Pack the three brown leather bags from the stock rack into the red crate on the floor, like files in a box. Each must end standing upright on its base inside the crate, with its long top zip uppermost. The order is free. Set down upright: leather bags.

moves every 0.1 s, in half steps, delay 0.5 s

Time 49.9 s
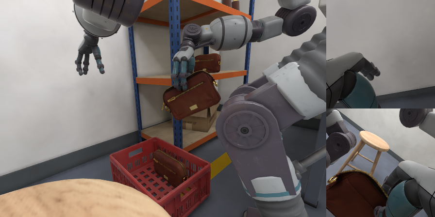C515 R512520401495599489444488418009t521544651i530573654m506573653e637460435 L410499449500600500587500451119t521514652i530370654m506370654e478462331

R390570511530520531500e456530433
R411586518524514540500
R441596516516508544500
R482598510506504542500e525494502
R519594496496504538500t501515496m501490495e540482538
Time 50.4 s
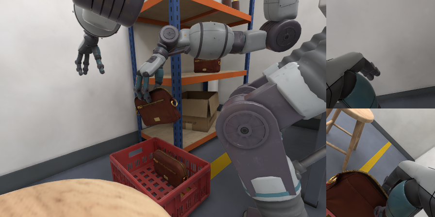C515 R478530401487598514429501429009t521544651i530573654m505573653e613475418 L410499448500600500587500451119t521514652i530370654m506370654e478462331

R549586487489504531500e543472569
R561578480486502522500
R554566483485500512500
R537548491489500505500
R518524498494500501500
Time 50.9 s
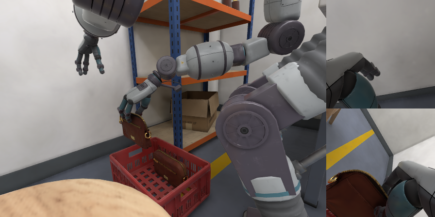C515 R463551404460588526426486435009t521544651i530573654m505573653e611477411 L410499448500600500587500451119t521514652i530370654m506370654e478462331

R507506500
hold
hold
hold
hold
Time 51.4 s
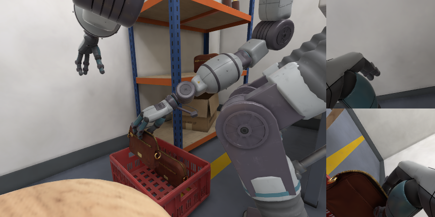C515 R474567399449584518427469439009t521543652i530572654m506573653e615471430 L410499449500600500587500451119t521514652i530370654m506370654e478462331

Rt501516495i500487495m501489494
hold
hold
R503520492
R505544489500498500500
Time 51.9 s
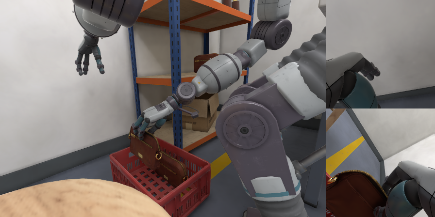C515 R475567400449584518427469438009t521543652i530572654m506573653e615470431 L410499449500600500587500451119t521514652i530370654m506370654e478462331

R506566487
R504576493498496499500
R503588492e410498534
R497594498499498497500
R496596492
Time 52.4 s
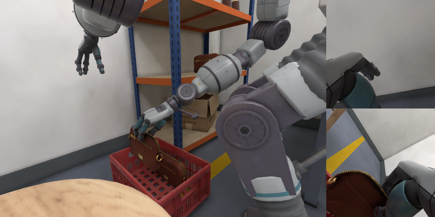C515 R475570399449584518427469438009t521543652i530572654m507573652e614471431 L410499448500600500587500451119t521514652i530370654m506370654e478462331

R495590497499498497500
R498582496
R498570496
R498554496
R499540497
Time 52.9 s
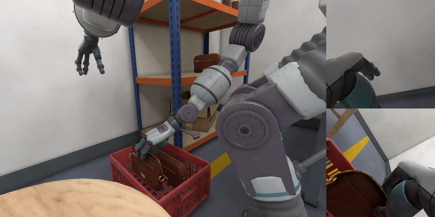C515 R475592396449585516429469437009t521543652i530572654m507573652e594470439 L410499449500600500587500451119t521514652i530370654m506370654e478462331

R498520499
R503512499
R504510501
Rt503515496i499488496
Rt502511497i499491497m500492496
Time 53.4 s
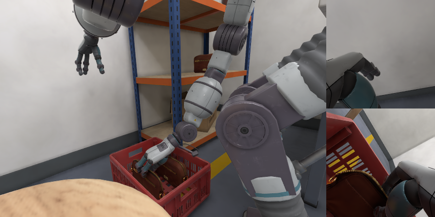C515 R474611396449585515429469436008t521543651i530572653m507573652e571474429 L410499448500600500587500451119t521514652i530370654m506370654e478462331

Rt501504499i500497499m500497499
Rt500499500i501500500m500501500
Ri501501500
hold
Rt501501500i500500499m500500499
Rt501499499i500501499m500501499
